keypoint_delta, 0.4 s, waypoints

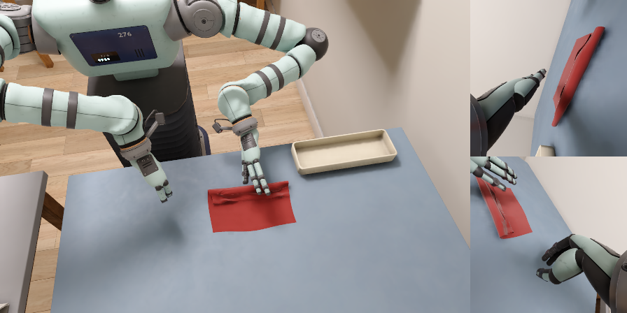R -184 683 349, 0 100 0, 51 -1 -86, 16, tips 13 25 104, 18 53 105, 3 54 106. L 57 725 416, 46 85 -26, -5 32 95, 25, tips 47 -87 63, 23 -121 81, 4 -128 86. Base. Camera 766, -2 84 54, 100 2 0

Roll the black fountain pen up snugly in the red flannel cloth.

R500500500t500500500i500500500m500499500 L500546499499498496499501505t499500500i500500500m500500500 B500500500
